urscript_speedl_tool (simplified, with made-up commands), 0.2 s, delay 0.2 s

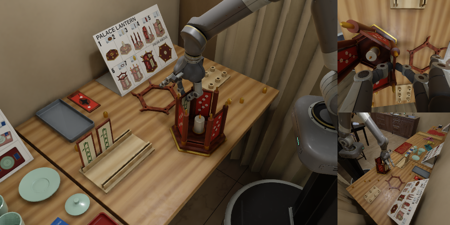R 81 792 926, -6 100 6, -72 -9 69, 2, tips 0 -14 175, 30 103 174, 0 11 178, -30 95 176. Base. Camera 969, 1 69 72, 100 -2 0

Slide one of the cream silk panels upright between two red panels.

speedl(in_tool([0.000, 0.000, 0.000, 0.00, 0.00, 0.00]), a=5)
rq_move(233)
set_thumb([0.000, -0.019, 0.000])
set_index([0.000, 0.016, -0.011])
set_middle([0.000, 0.020, 0.001])
set_ring([0.000, 0.035, -0.020])
set_base([0.000, 0.000, 0.00])
